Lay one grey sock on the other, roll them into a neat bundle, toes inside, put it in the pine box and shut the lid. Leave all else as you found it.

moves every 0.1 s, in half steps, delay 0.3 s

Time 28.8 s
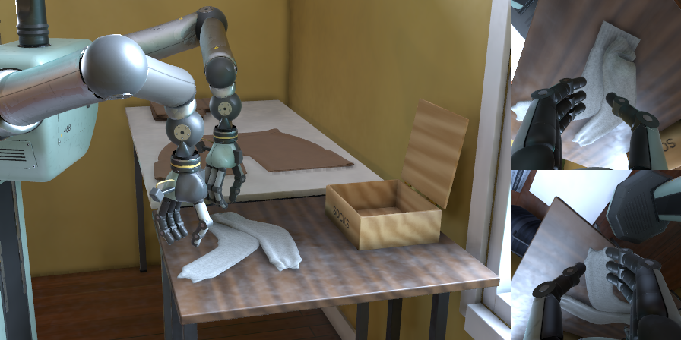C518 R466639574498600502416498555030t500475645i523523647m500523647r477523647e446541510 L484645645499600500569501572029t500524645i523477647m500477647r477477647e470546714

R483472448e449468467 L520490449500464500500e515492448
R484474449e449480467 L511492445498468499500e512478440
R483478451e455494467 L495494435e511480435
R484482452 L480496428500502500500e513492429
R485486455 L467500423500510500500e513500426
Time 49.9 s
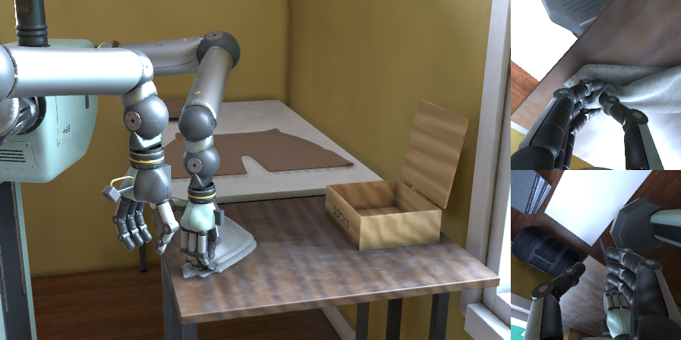C518 R454624533498600502417497555031t500475645i523524647m500524646r477524646e405538481 L473662590500600500556500583001t500511645i523502646m500492648r477502645e480556656

L506480515488500508500
L515460527475500516500
L522454540464498523500
L526464548458500528500
L531478555456500529500
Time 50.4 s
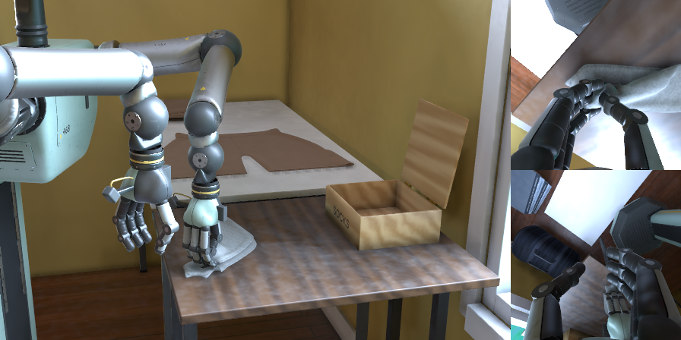C518 R454624533498600502417497555031t500475645i523524647m500524646r477524646e405538481 L474660592496600494556508583001t500511645i523502645m500492648r477503645e481556661

L534492557456500529500e476542634
L533510554456500529500
L530526552455500528500
L526534548459500526500
L520528539468500521500m500509497
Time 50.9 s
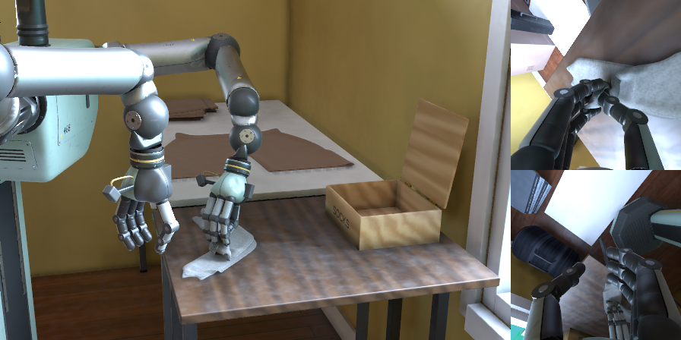C518 R454624533498600502417497555031t500475645i523524647m500524646r477524646e405538481 L481653604471586458548551572001t500511645i523503645m500492649r477503645e479562700

L509516520481500511500t500497499i500495501m500505498r500495501
Lt500504500i500486502m500497498r500486502
L497496498t500509500i500484501m500492498r500480501
L497494498t500510500i500483501m500491498r500483501
L497494498t500510500i500489500m500492499
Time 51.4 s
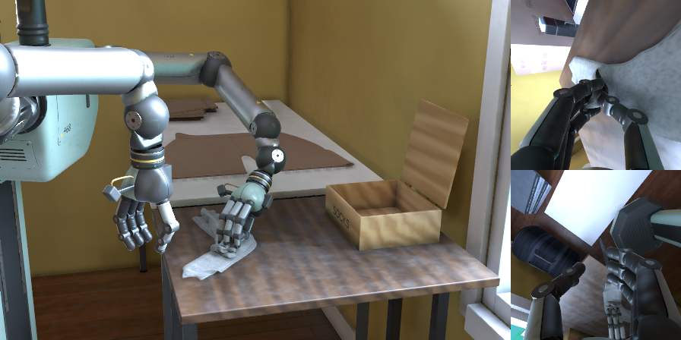C518 R454624533498600502417497555031t500475645i523524647m500524646r477524646e405538481 L487659613457564436536577553002t500510645i523501646m500491649r477501646e473576715

L497494500t500508500
L502494507t500506500m500499500
L507492513
L509490517t500501500
L509488517t500498500i500501500r500502500
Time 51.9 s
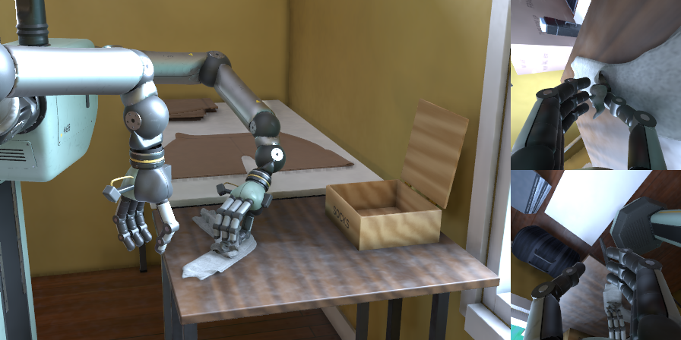C518 R454624533498600502417497555031t500475645i523524647m500524646r477524646e405538481 L486658612458564436536577553021t500521645i523483647m500482646r477483647e473576715

L508486516t500494499i500503499m500502499r500504499
L504482511503500500500
L498472499517500491500t500498499i500499499m500499499r500499499
L492462488533500478500t500505500i500493500m500494500r500492500
L485458478542500472500t500509501i500489501m500490501r500488501
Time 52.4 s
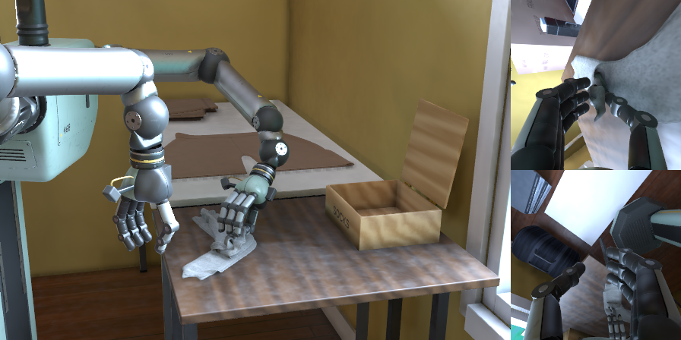C518 R454624533498600502417497555031t500475645i523524647m500524646r477524646e405538481 L489655617458565436536576554020t500521644i523483646m500483646r477484647e472574717

L480462474544500471500t500503501i500497501m500497501r500496501e522424436
L478472470544500471500t500504501i500497501m500497501r500496501
L476480466545500472500t500505500i500496500m500496500r500495500
L473486460545500472500t500506500i500494500m500494500r500494500
L471492459544500471500
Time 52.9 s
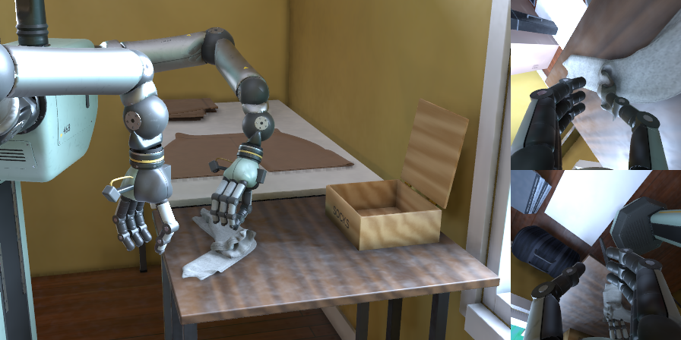C518 R454624533498600502417497555031t500475645i523524647m500524646r477524646e405538481 L487647613475589461549546574030t500524645i523477647m500477647r477477647e475560709

L470494461544500471500
L470494464541500474500t500502500e483448341
L480496477526502483500i500499500e480462393
Le490486461
hold
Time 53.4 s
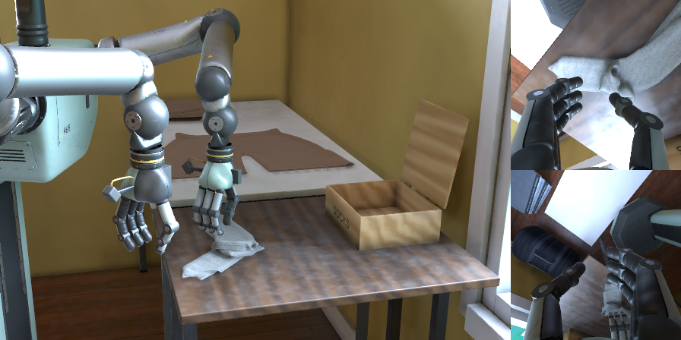C518 R454624533498600502417497555031t500475645i523524647m500524646r477524646e405538481 L480644603501600501555499583041t500530645i523472647m500471647r477472647e480545675

hold
hold
hold
L517508511497482500500t500501500i500499500m500499500r500499500
L537518527494464501500
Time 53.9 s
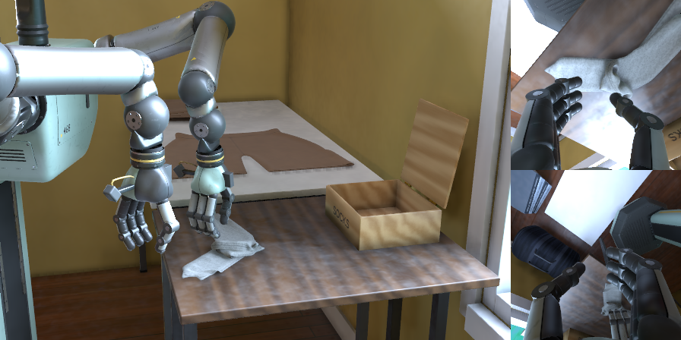C518 R454624533498600502417497555031t500475645i523524647m500524646r477524646e405538481 L479644602506599509555490583042t500531645i523471647m500471647r477471647e477539662

L547522534493456502500
L547520534493456502500
L545520530493458502500
L543520529492458501500
L539522528492458501500
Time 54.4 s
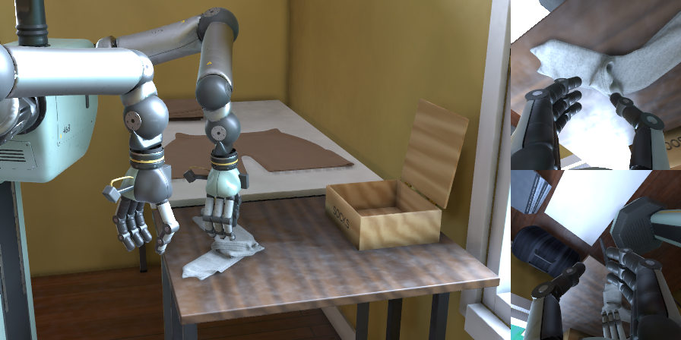C518 R454624533498600502417497555031t500475645i523524647m500524646r477524646e405538481 L487648606502600506533494594043t500531645i523470647m500470647r477471647e479543668

L533522526494460501500
L524522519497476500500e503516512
L514524511
L506522505498498499500
L500524503
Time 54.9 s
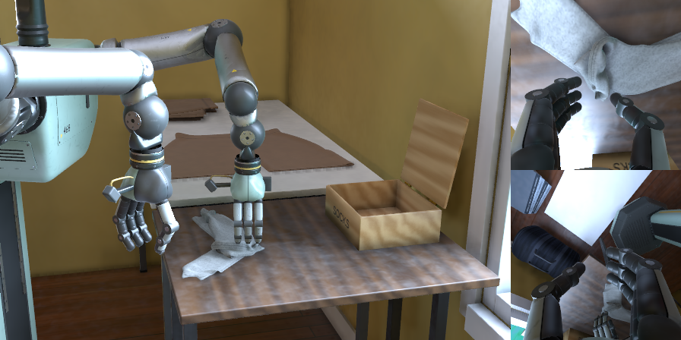C518 R454624533498600502417497555031t500475645i523524647m500524646r477524646e405538481 L498654613500600500496500600043t500531645i523470647m500470647r477471647e481551678

L499524502
L498524503t500498500i500502500m500502500r500503500
L499512502t500495500i500505500m500505500r500506500
hold
Lt500495500i500505500m500505500r500506500
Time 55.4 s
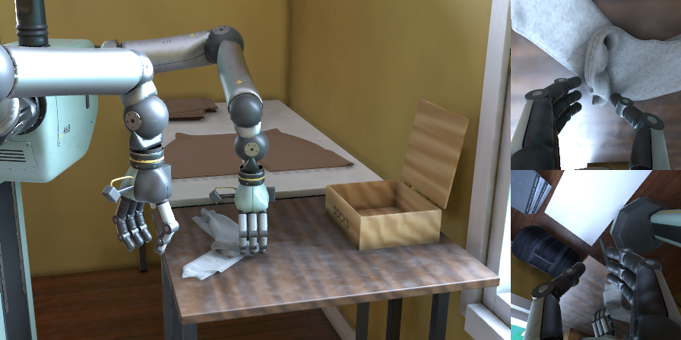C518 R454624533498600502417497555031t500475645i523524647m500524646r477524646e405538481 L499661614500600500494500600043t500531645i523470647m500470647r477471647e482555678

Lt500495500i500505500m500505500r500506500
Lt500495500i500505500m500505500r500506500
Lt500495500i500505500m500505500r500506500
Lt500495500i500505500m500505500r500506500
Lt500495500i500505500m500505500r500506500
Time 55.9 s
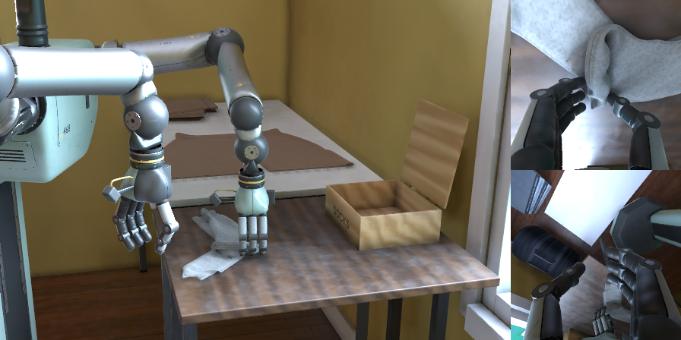C518 R454624533498600502417497555031t500475645i523524647m500524646r477524646e405538481 L499662614500600500494500600031t500525645i523477647m500477647r477479647e482556678

Lt500495500i500505500m500505500r500506500
L498500503t500495500i500505500m500505500r500506500
Lt500495500i500505500m500505500r500506500
Lt500495500i500506500m500505500r500506499
Lt500495500i500506500m500505500r500506499
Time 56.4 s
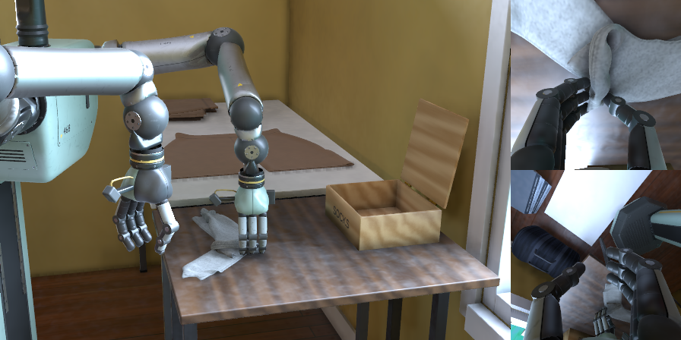C518 R454624533498600502417497555031t500475645i523524647m500524646r477524646e405538481 L499662614500600500494500600017t500519645i523483647m500484647r477487647e482556678

Lt500495500i500506500m500505500r500506500
L499498502t500495500i500506500m500505500r500505500
Lt500495500i500506500m500506500r500505500
Lt500495500i500507500m500506500r500504500
Lt500494500i500507499m500507499
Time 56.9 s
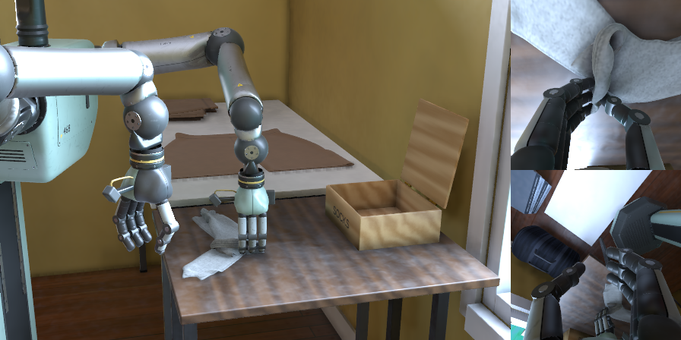C518 R454624533498600502417497555031t500475645i523524647m500524646r477524646e405538481 L499662614500600500494500600004t500513645i523490647m500491647r477495647e482556678

Lt500493499i500506499m500508499
Lt500495498i500503499m500506498r500502499
Lt500491496i500504498m500508497r500504498
Li500504498m500509496
hold
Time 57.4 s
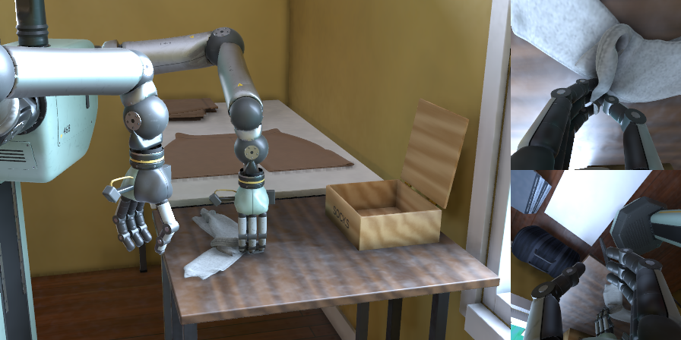C518 R454624533498600502417497555031t500475645i523524647m500524646r477524646e405538481 L499662614500600500494500600001t500511647i523498647m500492649r477499647e482556678

L498496503t500491496
L493486505
L488474506500498500500
L484468508500482500500
L481468511500466500500
L488480508500474500500
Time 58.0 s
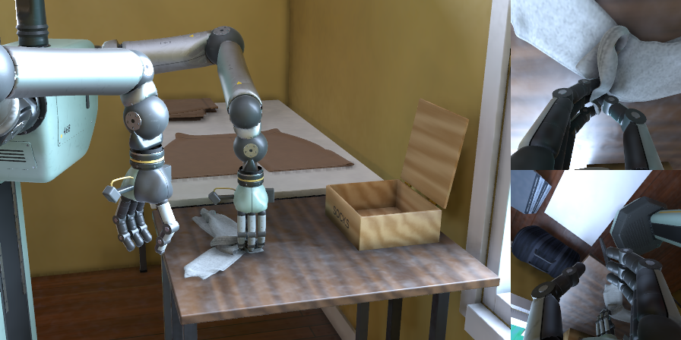C518 R454624533498600502417497555031t500475645i523524647m500524646r477524646e405538481 L498661614500600500494500600000t500510646i523501646m500492649r477502645e482556679

hold
L497500500
hold
hold
hold
